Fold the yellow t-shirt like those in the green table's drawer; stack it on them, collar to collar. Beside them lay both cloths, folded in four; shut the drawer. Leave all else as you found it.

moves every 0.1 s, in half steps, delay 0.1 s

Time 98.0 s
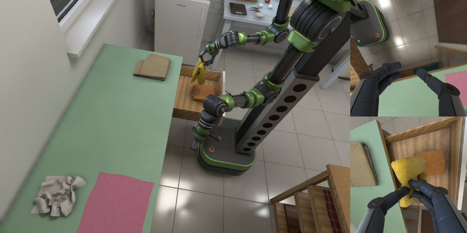C555 R568724513473596505594528479000t500495642i512508645m488507645e679675542 L547718362500600500450500413032t500525646i512476647m488476647e629682418

R498544503505494524500
R498544503505494524500
R500544503506494522500
R500544503504496521500
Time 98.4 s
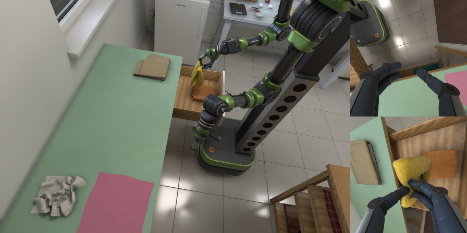C555 R567731514461592507590540483000t500495642i512508645m488507645e682673545 L547718362500600500450500413032t500525646i512476647m488476647e629682418

R500544503503496522500
R499544502503496522500
R499542502504494521500
R499536502505494519500
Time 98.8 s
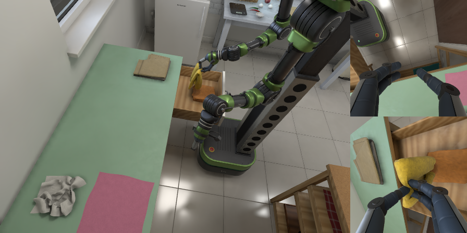C555 R567738514450586508585551486000t500495642i512508645m488507645e682673547 L547718362500600500450500413032t500525646i512476647m488476647e629682418

R499530502503496515500
R500522500501496511500
R500512500500498507500
hold
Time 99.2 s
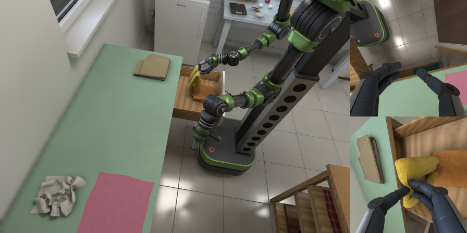C555 R566742514444582508582557488000t500495642i512508645m488507645e681673547 L547718362500600500450500413032t500525646i512476647m488476647e629682418

hold
hold
hold
hold
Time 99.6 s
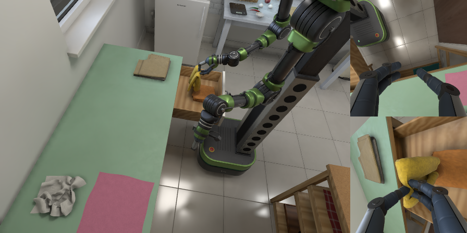C555 R566742514443582507581557488000t500495642i512508645m488507645e681673547 L547718362500600500450500413032t500525646i512476647m488476647e629682418

hold
R501500498
hold
hold
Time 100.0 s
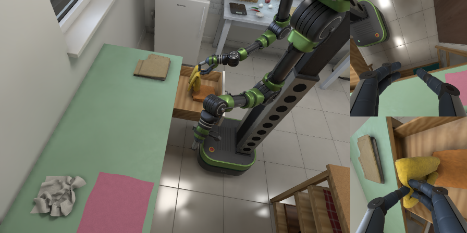C555 R566742514443582507581557488000t500495642i512508645m488507645e681673547 L547718362500600500450500413032t500525646i512476647m488476647e629682418

R500500500
hold
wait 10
R494500501500500503500
R486500502501500506500
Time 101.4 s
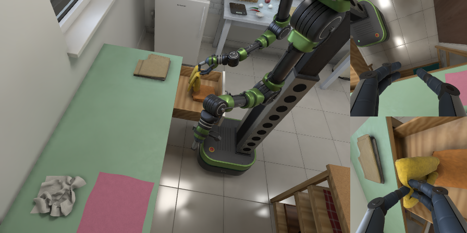C555 R566742514443582507581557488000t500495642i512508645m488507645e681673547 L547718362500600500450500413032t500525646i512476647m488476647e629682418

R473502502501500508500
R468502503501500511500
R468504503503500512500
R478506503503500512500
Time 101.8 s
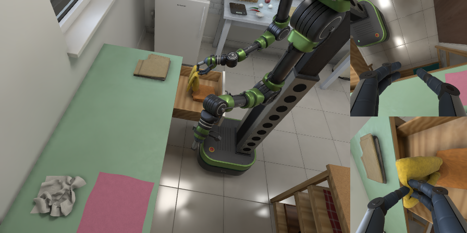C555 R562743515440579508578561488000t500495642i512508645m488507645e679674544 L547718362500600500450500413032t500525646i512476647m488476647e629682418

R496508499
R514510498500500507500
R531512496501500506500
R539512495
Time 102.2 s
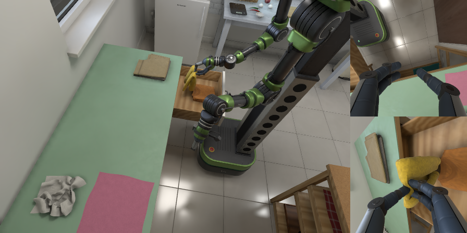C555 R561744515436576509575565489000t500495642i512508645m488507645e678675545 L547718362500600500450500413032t500525646i512476647m488476647e629682418

R542512494502500504500
R545514494
R544516496
R542518494
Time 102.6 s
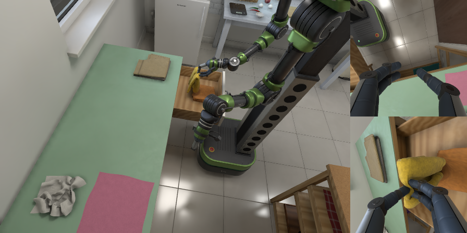C555 R567746514434575509574566490000t500495642i512508645m488507645e678673550 L547718362500600500450500413032t500525646i512476647m488476647e629682418

R539518495
R539518495498500499500
R539516495
R539518495500500497500
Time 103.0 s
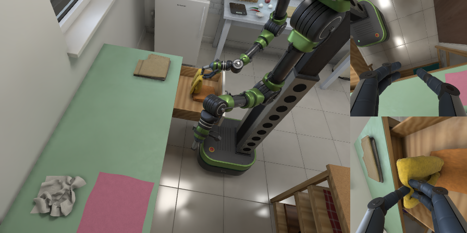C555 R573749513434575509574566489000t500495642i512508645m488507645e676672555 L547718362500600500450500413032t500525646i512476647m488476647e629682418

R538518496500500497500
R536518495499500494500
R534520496499500492500
R534522496500500490500
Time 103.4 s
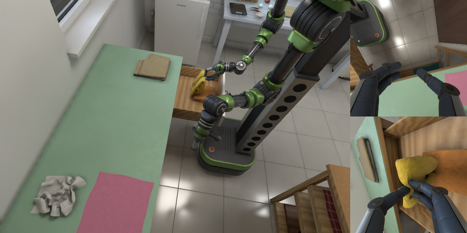C555 R579752512436576509575565489000t500495642i512508645m488507645e673672560 L547718362500600500450500413032t500525646i512476647m488476647e629682418

R531524496499500489500
R531526496498500486500
R528526496498500486500
R525524497498500486500
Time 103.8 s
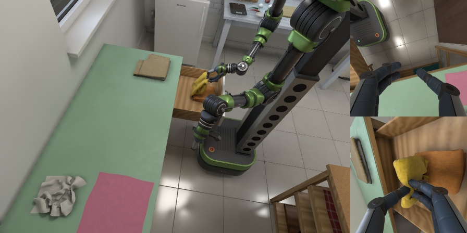C555 R584756511441580508579560489000t500495642i512508645m488507645e671672562 L547718362500600500450500413032t500525646i512476647m488476647e629682418

R520520497
R514514498499500492500
R508508499
hold
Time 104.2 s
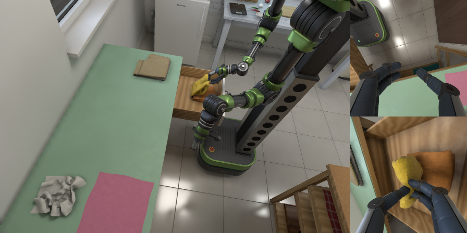C555 R587760511446584508583555488000t500495642i512508645m488507645e670672563 L547718362500600500450500413032t500525646i512476647m488476647e629682418

R503500500
hold
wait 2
R506504499500500497500
R511510499499500492500
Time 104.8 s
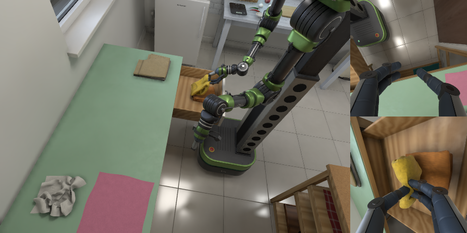C555 R587760511447584507583554488000t500495642i512508645m488507645e670672563 L547718362500600500450500413032t500525646i512476647m488476647e629682418

R517520498498500486500
R522526497496500479500
R525530497495500476500
R525530497495500474500
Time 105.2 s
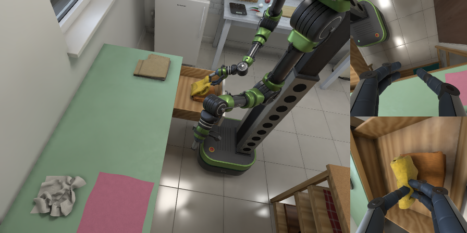C555 R590764510455589506588546487000t500495642i512508645m488507645e670672562 L547718362500600500450500413032t500525646i512476647m488476647e629682418

R525532497496500472500
R522532497496500472500
R520530497496500472500
R517528498495500474500
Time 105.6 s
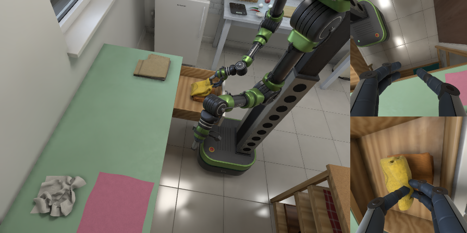C555 R594769510469595504594531486000t500495642i512508645m488507645e673672560 L547718362500600500450500413032t500525646i512476647m488476647e629682418

R512526497495500474500
R512526497497500475500
R510526497497500475500
R511528499495500474500
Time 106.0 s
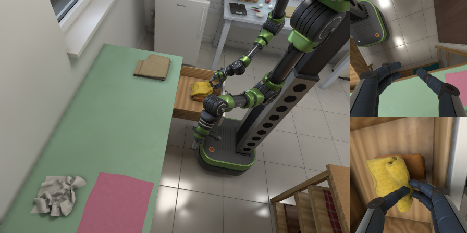C555 R597774509483598502597517486000t500495642i512508645m488507645e675673554 L547718362500600500450500413032t500525646i512476647m488476647e629682418

R508530499495500474500
R508532499495500474500
R507532498497500475500
R506532499497500478500
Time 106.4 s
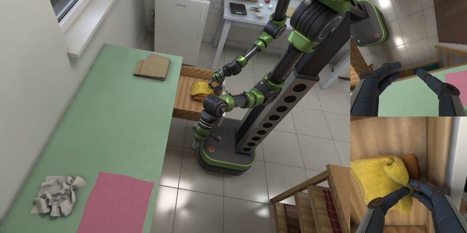C555 R598779509497600500599503485000t500495642i512508645m488507645e675675548 L547718362500600500450500413032t500525646i512476647m488476647e629682418

R503526500498500483500
R503520500498500486500i500486493
R503512500
hold
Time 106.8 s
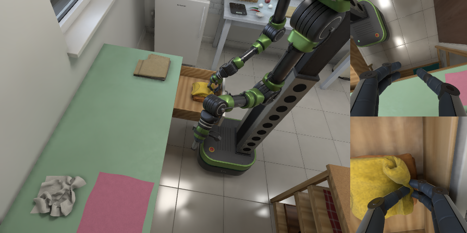C555 R599782509506600499599494485000t500495642i512508645m488508645e673676544 L547718362500600500450500413032t500525646i512476647m488476647e629682418

hold
hold
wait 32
R506496499499500492500t500514493i500487494m500487494
R510492500497500485500t500505497i500495497m500494497
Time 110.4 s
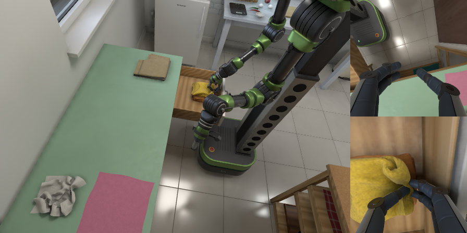C555 R599783509507600499599492485000t500495642i512508645m488508645e673676543 L547718362500600500450500413032t500525646i512476647m488476647e629682418

R511490499495500476500t500494502i500504500m500504500
R508490499496500472500t500489503i500507501m500508501
R507492498496498469500t500485504i500510502m500511502
R506492499496498469500t500488503
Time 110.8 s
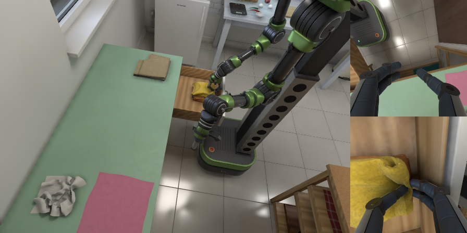C555 R601781509521598497597479486011t500486645i512514646m488514646e672677540 L547718362500600500450500413032t500525646i512476647m488476647e629682418

R506492499496500466500t500494501i500505501m500505501
R504490501494500465500t500499500i500501500m500501500
R506488499494500462500
R508488499495500464500t500501500
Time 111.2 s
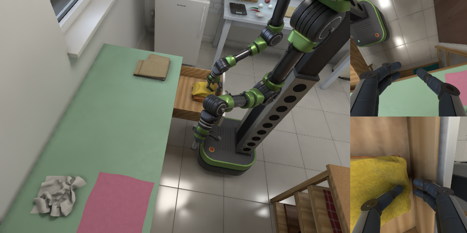C555 R602780509539592494591461487021t500480646i512518647m488518647e667679535 L547718362500600500450500413032t500525646i512476647m488476647e629682418

R508488499496500466500
R511488499495500471500
R511486499495500476500
R511482499498500483500
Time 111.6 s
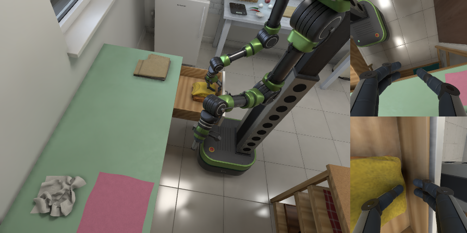C555 R604778508554584492583445488020t500481646i512517647m488518647e661680532 L547718362500600500450500413032t500525646i512476647m488476647e629682418

R510474500
R507464500t500498500i500503500m500502500
R504448501501500506500m500503500
R500434500501500516500t500497500i500504500m500504500
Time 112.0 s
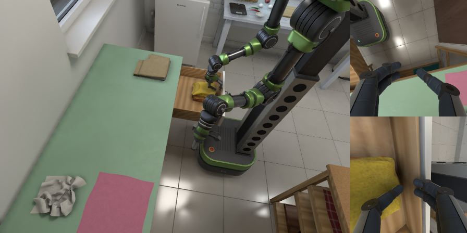C555 R605773508557582492581442488022t500480646i512519647m488519647e662680532 L547718362500600500450500413032t500525646i512476647m488476647e629682418

R492420501504500528500t500497500i500503500
R484414505506500535500t500497500i500503500m500504500
R470414507506500542500t500497500i500503500
R455420509506500545500
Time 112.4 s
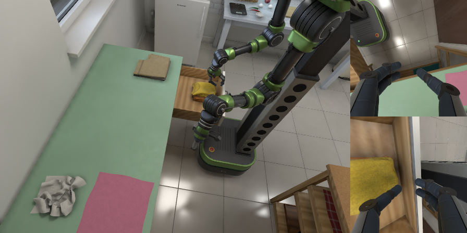C555 R602760509542590494589457487029t500476646i512523647m488523647e672678536 L547718362500600500450500413032t500525646i512476647m488476647e629682418

R443434509506500548500
R438448508508500549500
R441464508506500545500
R452478506506500538500
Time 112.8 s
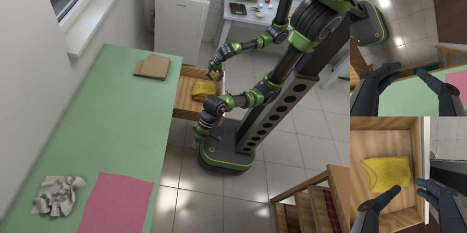C555 R592751510518598497597482486032t500475646i512524647m488524647e678675540 L547718362500600500450500413032t500525646i512476647m488476647e629682418

R469488504503500525500
hold
R496498502
hold
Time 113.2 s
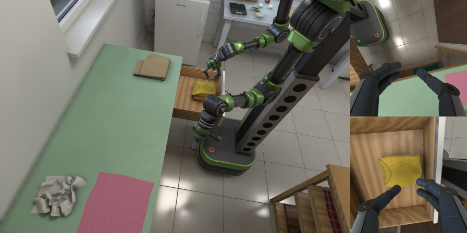C555 R587750511507600499599493486032t500475646i512524647m488524647e679675541 L547718362500600500450500413032t500525646i512476647m488476647e629682418

hold
hold
R502494504t500503499i500498499m500498499 L503502512500504500500t500508500i500492500m500492500
R502486507500504503500t500508497i500494498m500494498 L504504528500510500500t500516500i500483500m500483500
R502476514500506503500t500504499i500497500m500498500 L505508546500518500500t500524500i500476500m500476500
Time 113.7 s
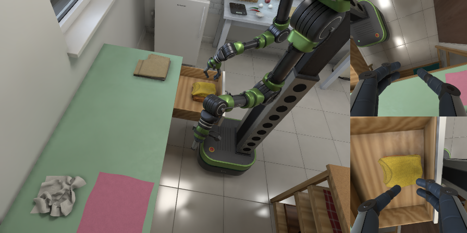C555 R587749511507600499599493485027t500478645i512522646m488522646e680675541 L547718363500600500449500414044t500531646i512470647m488470647e630682418

R504470518502508504500t500508498i500494499m500494499 L507512563500524500500t500527500i500472500m500472500
R503466522501510506500t500497501i500501501m500501501 L507514573500528500500t500526500i500473500m500473500
R505464524501510506500 L507516579500530500500
R505464526501512506500t500495502 L507516579500530500500t500510499i500490499m500490499
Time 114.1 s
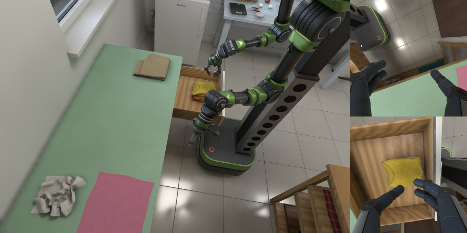C555 R588744514504600499598496480023t500480644i512520646m488520646e683674541 L548721374500600500437500422105t500561646i512439648m488439647e636681421

R503466525502512504500t500498501 L507516579499530502500
R503468525502512504500 L507518579502530501500
R502472527502510504500 L506518578502530501500
R501478528502510504500 L506518578502528501500
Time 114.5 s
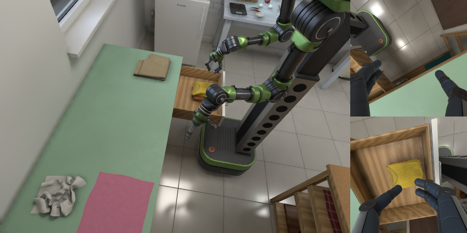C555 R588739518501600499597498474026t500478645i512521646m488521646e686672540 L549723386500600500425500434112t500565645i512436647m488436647e644681422

R498482532502510504500 L507516579500528500500
R497488533500510503500 L507516579500530500500
R495490536500510500500 L507516579500530500500
R495492536500510500500 L506518578502530501500
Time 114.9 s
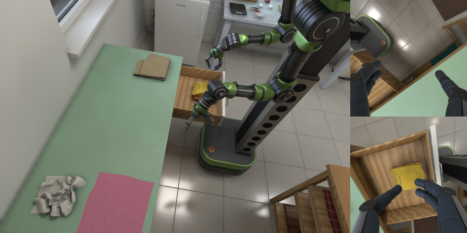C555 R587736523500600500595500469026t500478645i512521646m488521646e688672537 L550726399500600499415500447112t500565645i512436647m488436647e649680421

R492492537500510500500 L506518578502530501500
R492492537500508500500 L507518579502530501500
R491492538500508500500 L507518579500530500500
R490494540502508501500 L507516579500530500500
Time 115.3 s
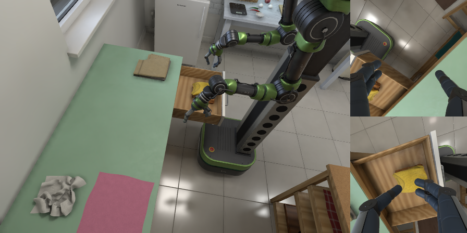C555 R586735529500600499593500464026t500478645i512521646m488521646e688672532 L550729411500600499408499461112t500565645i512436647m488436647e653679418

R490494540502510501500 L507518579501530498500
R490494540502510501500 L506516578503530500500
R488494541500510500500 L506518578503530500500
R490494543500510500500 L506516578502530501500
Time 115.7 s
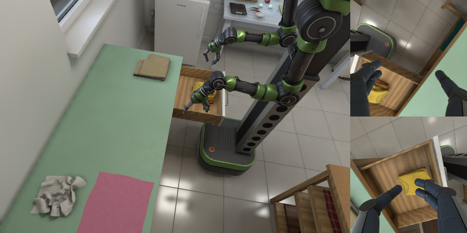C555 R584734536500600500591500459026t500478645i512521646m488521646e686673527 L551732424500600499403500477112t500565645i512436647m488436647e654679415

R490496543500510500500 L506516578500528500500
R490496540500508500500 L507516573500526500500
R490496535500508500500 L506514565500524500500
R492496530 L505512552502520501500
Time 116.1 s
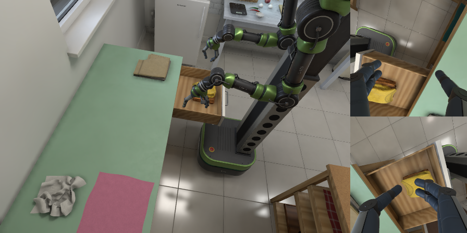C555 R582734542500600499589500455026t500478645i512521646m488521646e683674522 L552734436500600499400500492112t500565645i512436647m488436647e652679412

R494498521500506500500 L504508538502516501500
R497498513 L502504524
hold
L502500504
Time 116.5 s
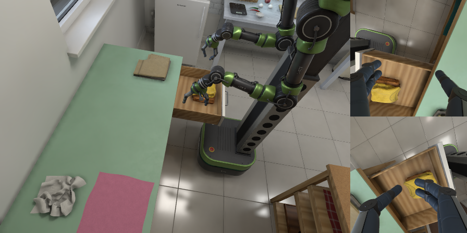C555 R582734545500600499588500453026t500478645i512521646m488521646e682675521 L552736441499600499400499499112t500565645i512436647m488436647e651679411

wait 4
R501500498 L500500497
hold
hold
L501500498
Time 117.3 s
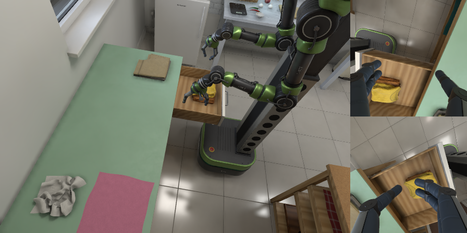C555 R582734545500600499588500452026t500478645i512521646m488521646e682675521 L552736440499600500400499499112t500565645i512436647m488436647e651679411

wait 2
B501503500
B504511500
B509522501
B514533501
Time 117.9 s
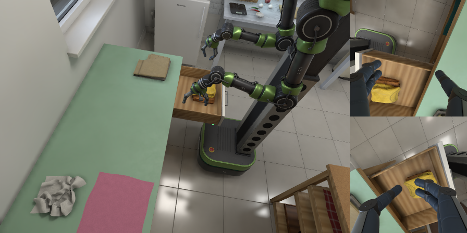C555 R581734543500600499588500453026t500478645i512521646m488521646e680675517 L552735439499600499400499499112t500565645i512436647m488436647e649679407

L496504492501500498500 B518543502
B521552502
B523559502
B524562501
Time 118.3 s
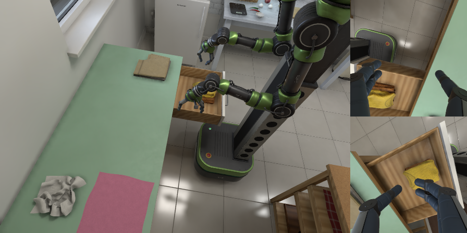C555 R570734525500600499588500453026t500478645i512521646m488521646e668675499 L541736420500600500400500498112t500565645i512436647m488436647e638679388

L501498498 B525563502
B525562502
B524560502
R500500500 B522555502
